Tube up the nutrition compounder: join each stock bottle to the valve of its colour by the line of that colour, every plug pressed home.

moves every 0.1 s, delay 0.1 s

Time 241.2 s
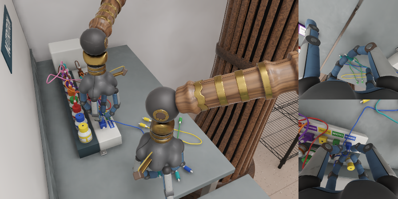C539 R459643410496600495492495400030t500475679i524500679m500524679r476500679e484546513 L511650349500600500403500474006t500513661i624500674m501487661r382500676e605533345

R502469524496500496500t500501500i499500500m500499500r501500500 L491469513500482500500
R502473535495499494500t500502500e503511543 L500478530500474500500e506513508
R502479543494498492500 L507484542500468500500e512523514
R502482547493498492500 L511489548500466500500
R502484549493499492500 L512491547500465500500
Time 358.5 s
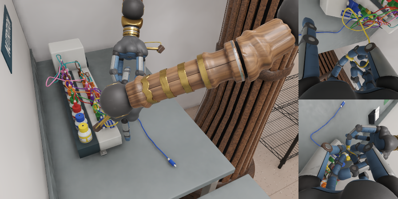C539 R485618415495577436424455452027t500476679i524500679m500523679r476500679e490551564 L485629409499565576400500499006t500512661i628500672m500486661r384500677e578532355

R501506494t500505500i495500500m500495500r505500500
R502504497500500499500t500505500i495500500m501495500r505500500
R502501499t500505500i495500500m501495500r505500500 Lt500482485m500527476
Rt500505500i494500500m501495500r505500500
Rt500505500i494500500m500494500r505500500
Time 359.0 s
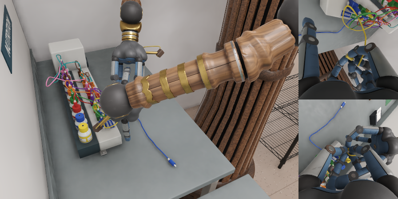C539 R485621412496578437424457451012t500484679i517500679m500516679r483500679e489551560 L485629409499565576400500499006t500512662i628500672m500486661r384500677e578532355

Rt500505500i494500500m500494500r505500500
Rt500500499i493500500m500494500r506500500
Rt500499499i492500500m500492500r507500499
Ri490500500m501491500r502500499
Rt500504499i491500496m501491497r507500496
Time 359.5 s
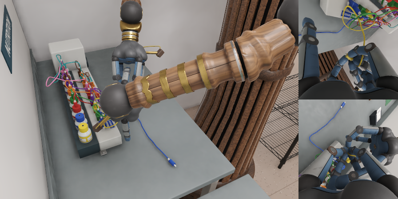C539 R485621412496578437424457451004t500487679i511500681m499510681r488500681e489551560 L485629409499565576400500499006t500512662i628500672m501486661r384500677e578532355

Rt500513494i481501486m501482487r519501488
Rt500520489i471501477m501473478r529501481
Rt500521486i467501474m501469474r533500477
Rt500520487i467499476m501468476
Ri468499476r531498478
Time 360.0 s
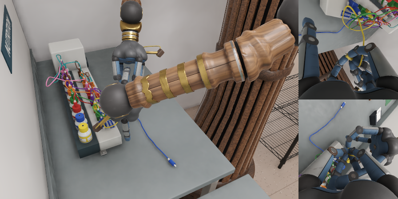C539 R485621412496578437424457451000t500490678i509501680m499509681r490502679e489551560 L485629409499565576400500499006t500512662i628500672m502487661r384500677e577532355

Rt500519488
hold
Lt500487488i505500496m498521482r494500497
Lt500499496m498505494r483500491
Lt500509500i514500490m498493500r474500484
R501499501 Lt500510501m498490502r480500487
Lt500509502m499489503r485500489
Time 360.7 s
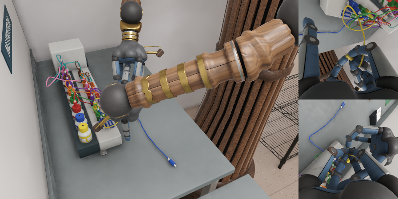C539 R485621412496578437424457451000t500490678i509501680m499509681r490502679e489551560 L485629409499565576400500499010t500516661i629500671m501486660r369500669e577532355

Lt500504501m500494502
Li505500496m500499501r488500489
Lt500499500i505500496m500501500r486500488
Li505500496r489500491
Li504500496r487500489
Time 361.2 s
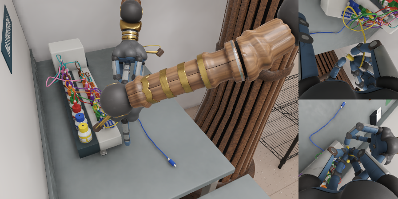C539 R485620412496578437424457451000t500490678i509501680m499509681r490502679e489551560 L485629409499565576400500499027t500524663i642500661m500477663r363500664e578532355

L501498501r487500488
L501499500r483500484
L501501496r484500486
L501503489r484500485
L501503477499500500500r485500485
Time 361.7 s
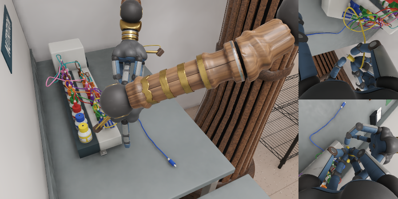C539 R485620412496578438424457451000t500490678i509501680m499509681r490502679e488551560 L485630408499565576400500499026t500523663i646500658m500477663r358500661e577532355

L502503465496500500500r488500488
L502501453492500500500r496500496
L502499446489500500500r506500506
L501498453489500500500r509500509
L501498466491501500500r507500507
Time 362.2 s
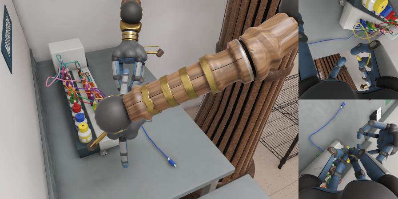C539 R485621412496578437424457451000t500490678i509501680m499509681r490502679e489551560 L485632387499573568400500499026t500523663i646500657m500477663r346500650e576527352

L501498482494501500500r502500502
L501498493497500500500
Lr496500497
Lr498500498
hold
